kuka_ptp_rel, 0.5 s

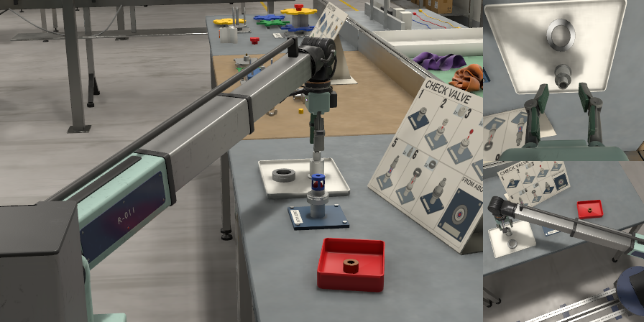R joints 33 98 281 281 0 -98 57, 900 -549 97, 0 0 -100, 100 1 0, 54. Torso joints 590. Base. Camera -1020 -263 673, 95 -5 -31, -6 -100 -2

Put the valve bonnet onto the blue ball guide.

PTP_REL {A1 0.02, A2 -2.81, A3 -3.1, A4 -3.1, A5 0.00, A6 2.82, A7 -0.03}
